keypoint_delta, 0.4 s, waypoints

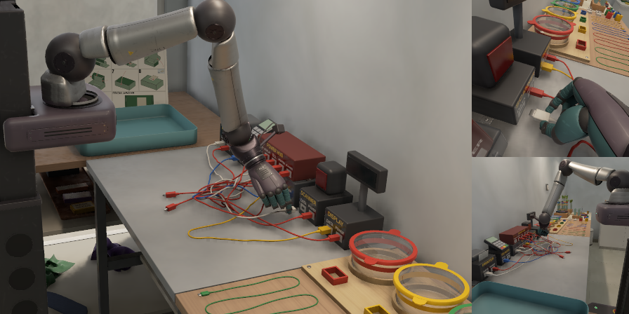R 160 764 1634, 40 90 15, 36 0 -93, 5, tips 15 32 124, 15 61 125, 6 44 64, -10 42 57, -22 41 52. Base. Camera 799, 1 36 93, 100 -4 0

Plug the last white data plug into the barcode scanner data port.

R515501508508498495503498505t500508498i501492498m500500501r500500500l501500501 B500500500
